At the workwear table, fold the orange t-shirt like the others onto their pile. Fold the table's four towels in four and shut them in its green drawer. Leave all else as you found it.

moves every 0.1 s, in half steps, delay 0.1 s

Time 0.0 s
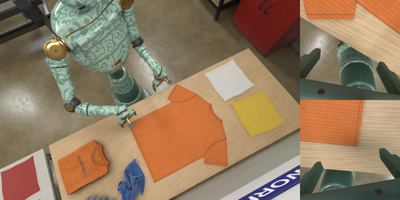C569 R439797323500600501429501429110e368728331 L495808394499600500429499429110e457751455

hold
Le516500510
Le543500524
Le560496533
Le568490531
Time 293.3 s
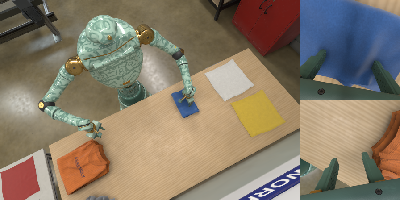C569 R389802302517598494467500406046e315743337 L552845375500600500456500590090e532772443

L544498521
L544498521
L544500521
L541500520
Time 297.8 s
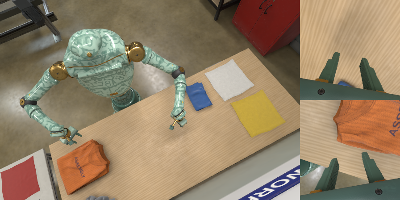C569 R336802291514598490442500418046e275743345 L518807307505600493437509577041e522758382

B527451427
B527450426
B527450426
B527451427
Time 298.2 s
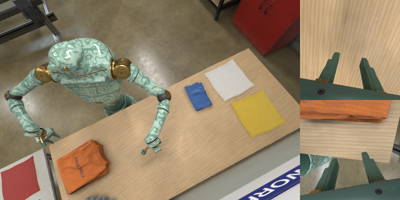C569 R293802292512598487426500433046e245743359 L473807268504600492455509589041e494758341

B526452428
B524455432
B523459438
B522462443
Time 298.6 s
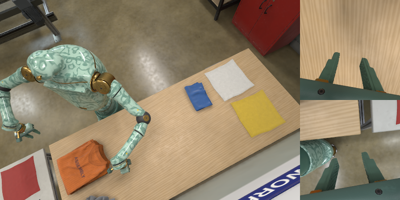C569 R254802303509598485413500450046e222743378 L426806242503600492474509596041e462758309

B519467450
B516472458
B513478466
B510484474
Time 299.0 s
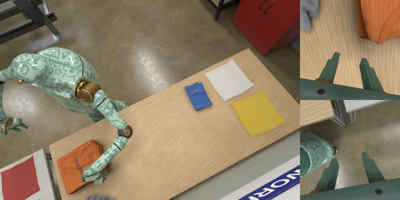C569 R231802314507598484408500462046e209743393 L393806231502600491487509599041e437758292

B506490484
B503495494
hold
hold
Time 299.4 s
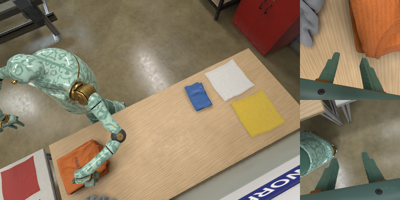C569 R226802316506598483407500464046e206743396 L386806229501600491490509599041e432758289

hold
hold
hold
R501502502
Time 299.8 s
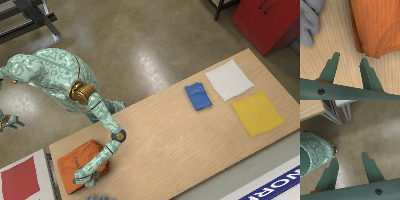C569 R226802316506598484407500464046e206743396 L386806229501600491490509599041e432758289

R501508502e499506498 Le503504496
R500514500e497512499 L500498500e505508496
R500520500e497518499 Le505510493
R500524500e497522499 Le505512493
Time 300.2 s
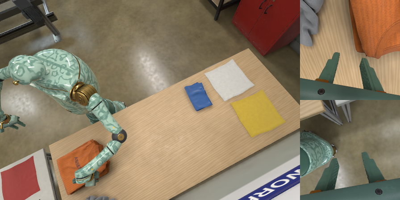C569 R227805316506598484407500464046e206746396 L386806229501600491490509599041e433760288

R500528500e497526499 L501496502e507514492
R500532500e496530497 L501496502e508516489
R499536503e495534498 Le508518489
R501538502e496536500 Le507518488
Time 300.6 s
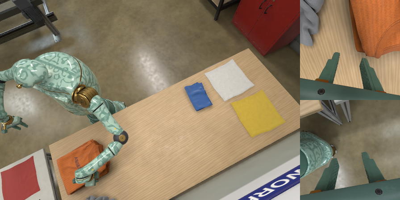C569 R226813316506598484407500464046e205752395 L386806229501600491490509599041e434763286

R500540500e496536497 Le507516488
R500542500e496538497 Le507516488
R500542500e496538497 Le507518488
R500542500e495536498 Le507518488
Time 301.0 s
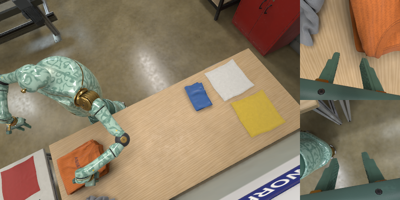C569 R227822316506598484407500465046e204760395 L386806229501600491490509599041e436767284

R500540500e495536498 L500500500e506516486
R501536502e495536498 Le506516486
R501534502e495534498 Le505518487
R500530500e495530498 L501500502e504516489
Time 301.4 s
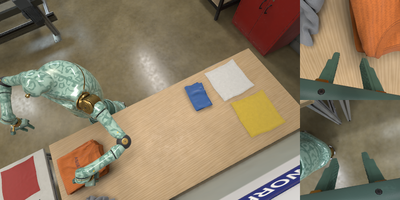C569 R227830316506598484407500464046e203768395 L386806229501600491490509599041e437771281

R500526500e496524497 L501502502e503512492
R500522500e497520499 Le503508492
R501516502e497516499
R501510502 L500502500
